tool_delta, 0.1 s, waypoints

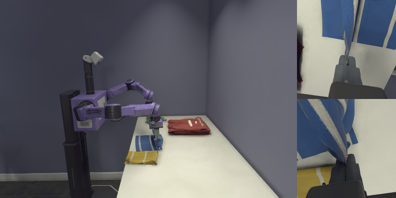R 44 555 1300, 8 100 0, 100 -8 -2, 6. L 6 510 1564, 7 100 0, -100 7 2, 2. Base. Camera 1456, -1 21 98, 100 3 0

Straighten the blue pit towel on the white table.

R500496503500500500496 L500503503499501500498 B499500499
